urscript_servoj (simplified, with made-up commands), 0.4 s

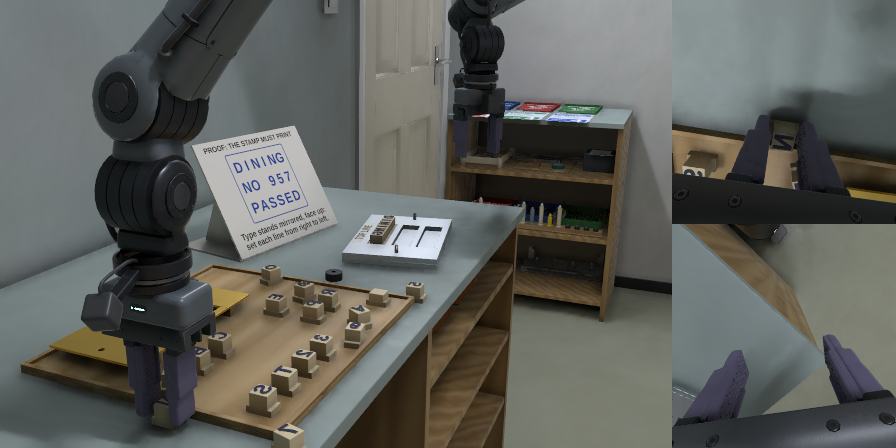R joints 33 70 -72 127 -69 -35 -7, 249 -309 113, 0 0 -100, -59 -81 0, 74. L joints 61 74 -118 68 -34 12 1, 298 651 24, 0 -1 -100, 100 0 0, 29. Torso joints 579. Base. Camera -116 1145 382, 41 -87 -28, -91 -42 -1
right: servoj([0.5774, 1.2258, -1.2574, 2.2153, -1.2039, -0.6148, -0.1252])
right: rq_move(54)
left: servoj([1.0712, 1.2989, -2.0635, 1.1807, -0.6006, 0.2015, 0.0224])
left: rq_move(177)
set_torso([0.579])
set_base([0.000, 0.000, 0.0000])

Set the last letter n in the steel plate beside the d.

left: servoj([1.0736, 1.2977, -2.0638, 1.1844, -0.6064, 0.1903, 0.0246])
left: rq_move(220)
